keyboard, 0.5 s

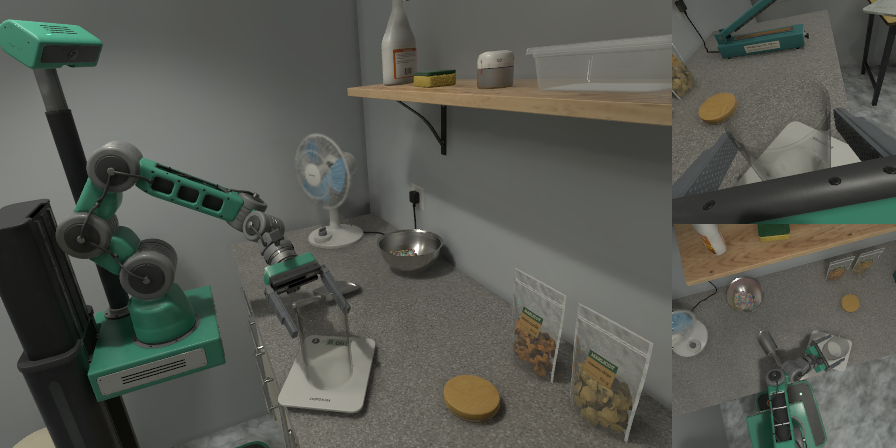R -76 470 710, 47 49 -73, -84 0 -54, 110. Camera 618, -3 36 93, 100 9 0

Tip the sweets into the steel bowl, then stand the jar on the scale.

> a9 r86 w27 i12 e7 j6
